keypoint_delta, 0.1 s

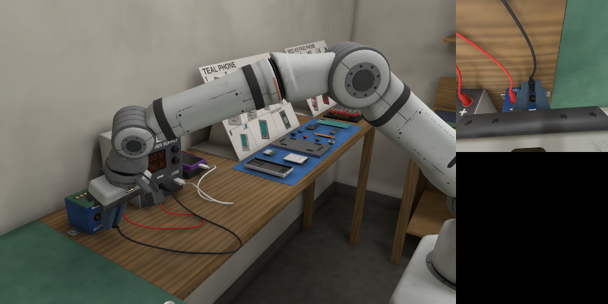R -231 411 652, -34 91 23, -56 0 -83, 10. Camera 454, 0 37 93, 100 0 0

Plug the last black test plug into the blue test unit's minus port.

R495498506494501490505500507
